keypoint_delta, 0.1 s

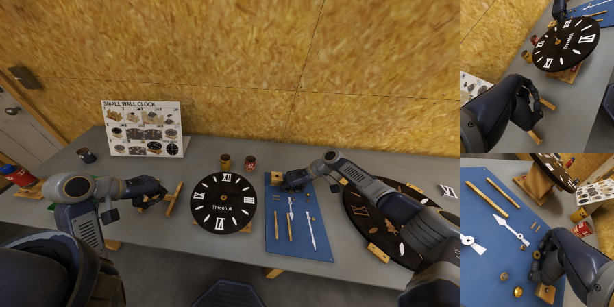R 278 630 381, -2 100 0, -100 -2 2, 17, tips 17 24 106, 17 69 108, 6 43 74, -10 40 66, -22 39 60. L -256 490 257, 0 100 0, -68 0 -73, 0, tips 17 -39 105, 21 -53 107, 7 -44 64, -10 -42 57, -21 -41 52. Base. Camera 634, 0 70 71, 100 0 0

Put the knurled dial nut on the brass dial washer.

R500501500496499500505500500t500500500i500500500m500500499r500500500l500500499 L500500500497500497503500504t503485491i502514490m500500502r500500502l500500501 B500500500
